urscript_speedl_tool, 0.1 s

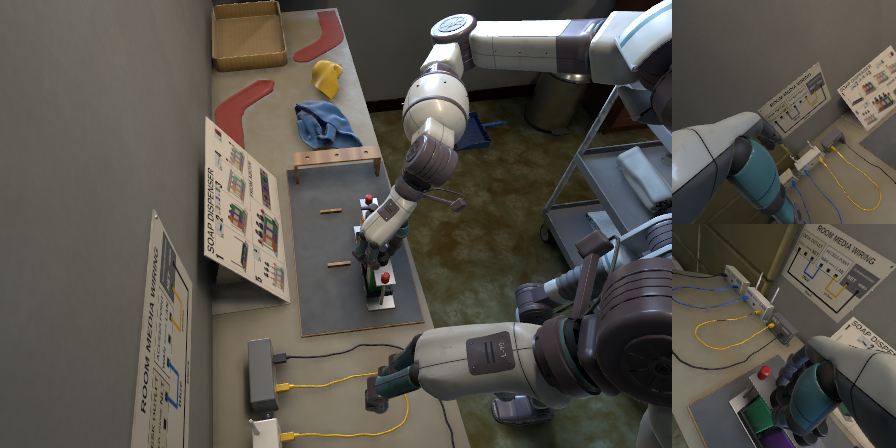R 102 897 572, 0 100 0, -85 0 -53, 29, tips 22 31 153, 34 81 155, 9 80 155. L 122 541 163, 0 100 0, 100 0 -2, 119, tips 21 13 152, 30 -130 154, 6 -130 154. Base. Camera 1054, 0 81 59, 100 0 0

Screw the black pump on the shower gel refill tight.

speedl(in_tool([0.000, 0.000, 0.000, 0.00, 0.00, 0.00]), a=5) # right
rq_move(231) # right
set_thumb([0.010, 0.085, -0.036]) # right
set_index([-0.001, -0.039, -0.016]) # right
set_middle([-0.001, -0.035, -0.024]) # right
speedl(in_tool([0.000, 0.000, 0.000, 0.00, 0.00, 0.00]), a=5) # left
rq_move(0) # left
set_thumb([0.000, 0.000, 0.000]) # left
set_index([0.000, 0.000, 0.000]) # left
set_middle([0.000, 0.000, 0.000]) # left
set_base([0.000, 0.000, 0.00])
